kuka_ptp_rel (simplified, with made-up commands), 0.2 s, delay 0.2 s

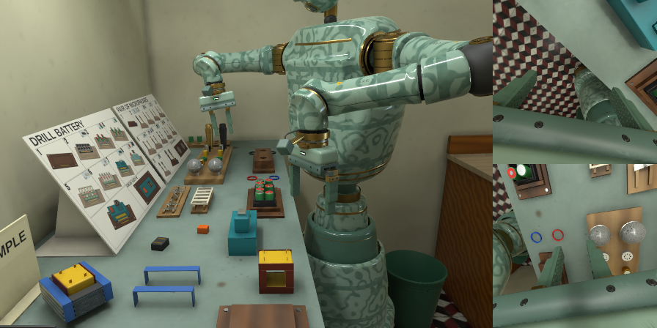R joints 95 52 -90 127 125 -98 41, 369 -162 973, -9 17 -98, 89 -43 -15, 35. L joints 92 71 -100 126 107 -94 84, 379 310 900, 0 0 -100, 0 -100 0, 110. Torso joints 312. Base. Camera 828 879 1198, -44 -85 -29, -88 47 -3

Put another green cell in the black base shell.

R: PTP_REL {A1 0.88, A2 3.84, A3 -0.98, A4 -0.26, A5 0.48, A6 -0.40, A7 4.25}
